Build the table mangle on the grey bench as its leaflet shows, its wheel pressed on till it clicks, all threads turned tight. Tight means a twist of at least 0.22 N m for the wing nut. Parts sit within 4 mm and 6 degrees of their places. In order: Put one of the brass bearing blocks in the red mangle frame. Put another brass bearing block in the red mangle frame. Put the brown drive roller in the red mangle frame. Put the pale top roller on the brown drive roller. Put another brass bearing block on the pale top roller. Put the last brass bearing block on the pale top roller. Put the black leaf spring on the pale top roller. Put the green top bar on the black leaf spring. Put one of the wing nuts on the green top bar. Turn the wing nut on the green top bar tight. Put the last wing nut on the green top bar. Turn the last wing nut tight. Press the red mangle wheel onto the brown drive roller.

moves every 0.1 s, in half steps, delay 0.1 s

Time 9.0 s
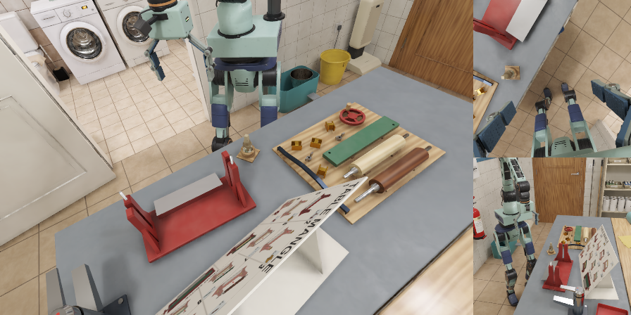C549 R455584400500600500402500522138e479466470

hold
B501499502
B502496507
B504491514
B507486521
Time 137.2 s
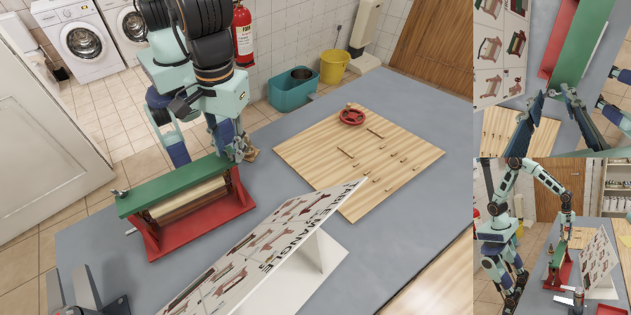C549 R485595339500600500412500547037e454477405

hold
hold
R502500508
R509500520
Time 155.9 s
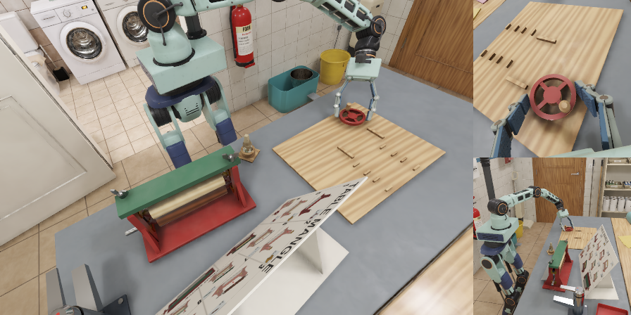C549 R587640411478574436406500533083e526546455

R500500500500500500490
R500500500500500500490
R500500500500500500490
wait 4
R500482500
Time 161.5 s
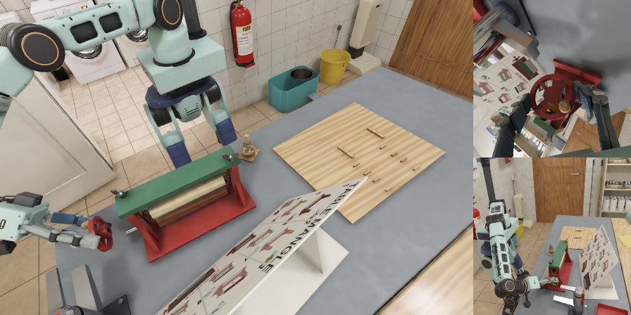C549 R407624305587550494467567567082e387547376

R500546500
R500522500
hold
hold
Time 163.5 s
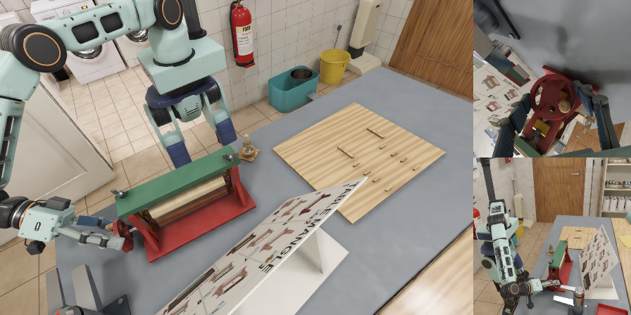C549 R414630309586550493467567567082e388543375

R507500505
R509500504502500499500
hold
hold
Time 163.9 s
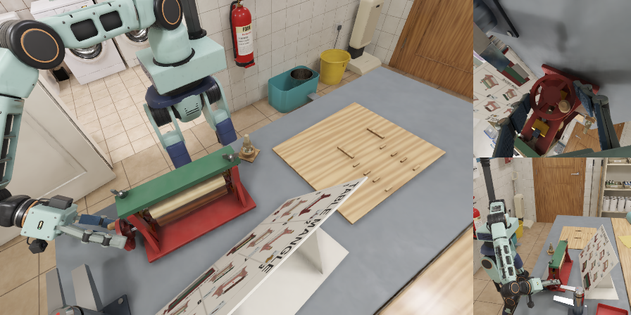C549 R414630309586550493466566567082e388541375

R502500499
R496500497
hold
hold
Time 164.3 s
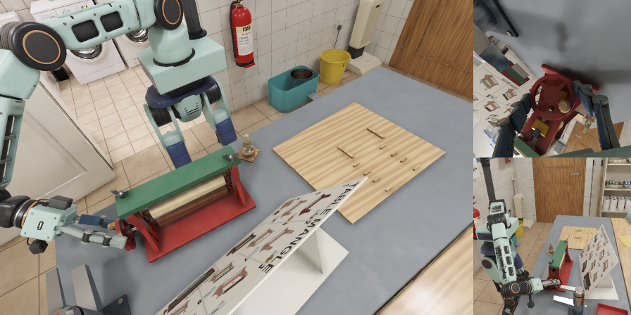C549 R414630309586550494466566567082e388543375

R499500498
R502500499500502500517
hold
hold
hold
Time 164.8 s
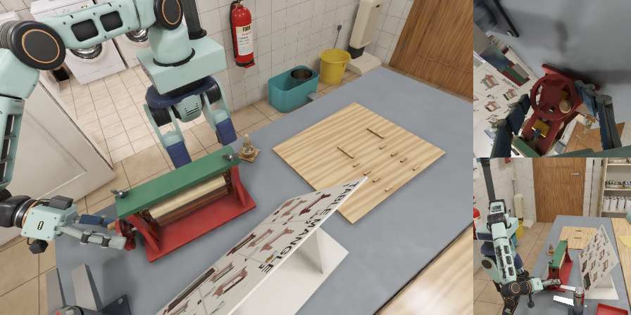C549 R415630309586550493467566567100e388542375

R498498501500500500504
R492480498
R483460493
R476436497
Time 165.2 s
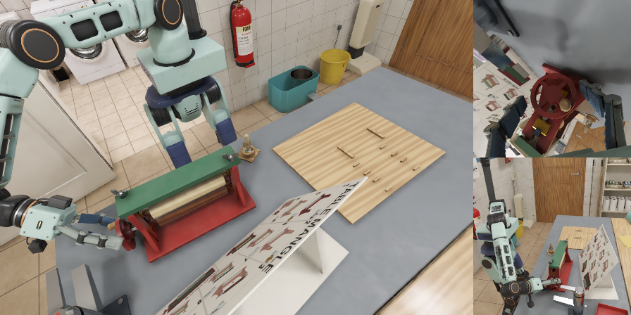C549 R413627308586550493467566567104e388540376

R472420504
R473410513
R475412521
R477422524
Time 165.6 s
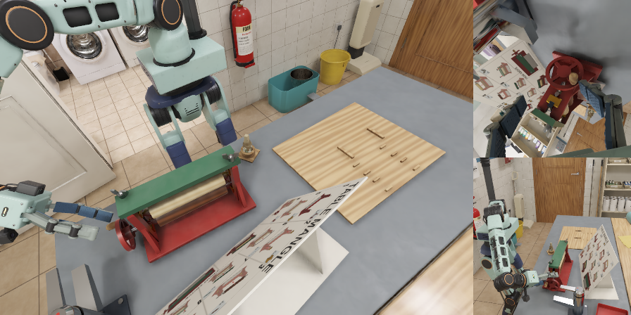C549 R408610310586550492467566567104e387527380

R480432522
R486450517
R491466509
R496484505
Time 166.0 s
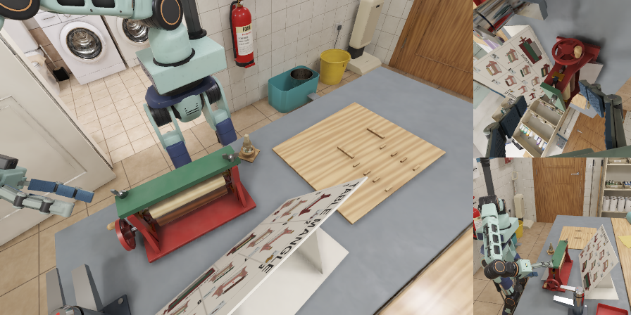C549 R404597314586550492467566567104e386518384

hold
hold
hold
hold
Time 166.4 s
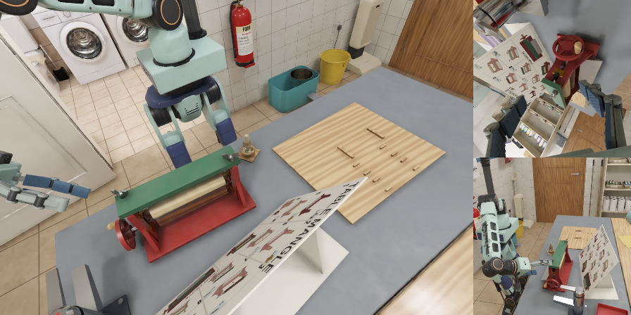C549 R403595314586550493467566567104e386518384

hold
hold
hold
hold
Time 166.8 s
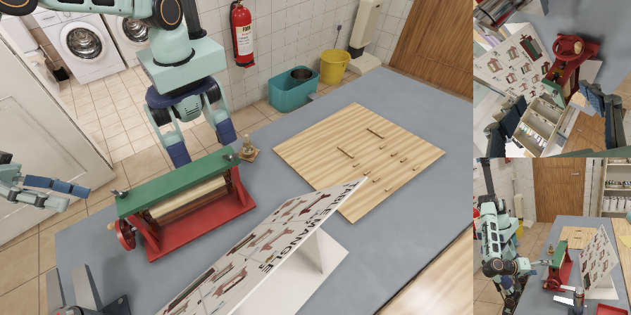C549 R403595314586550493467566567104e386518384

hold
hold
hold
hold
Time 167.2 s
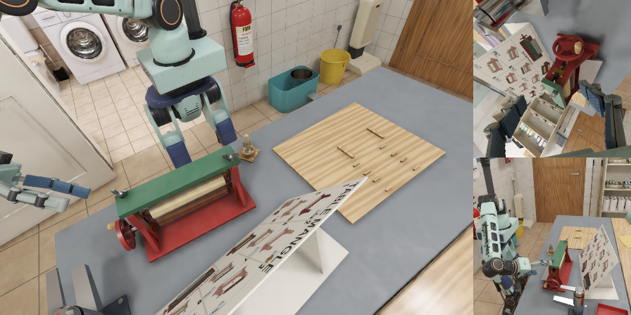C549 R403595314586550493467566567104e386518384

done
